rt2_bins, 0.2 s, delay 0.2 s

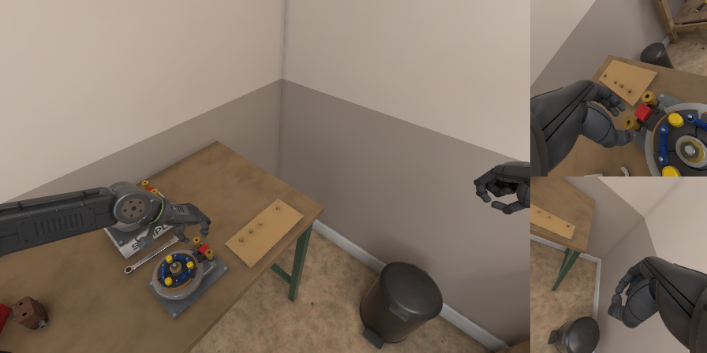R 421 -428 291, 0 0 -100, 95 31 0, 0, tips 15 32 90, 16 47 92, 5 37 62, -8 34 55, -18 33 50. L 498 166 99, 1 0 -100, -46 89 0, 30, tips 13 -18 104, 20 -61 105, 5 -61 105, -8 -34 55, -18 -33 50. Base. Camera 136 -4 641, 73 -2 -68, -3 -100 0

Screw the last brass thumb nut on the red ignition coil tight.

0 128 128 128 128 128 128 255 128 128 128 128 128 128 128 128 128 128 128 128 128 128 128 128 128 130 128 128 128 158 128 128 128 128 128 128 128 128 128 128 128 128 128 128 128 128 128 128
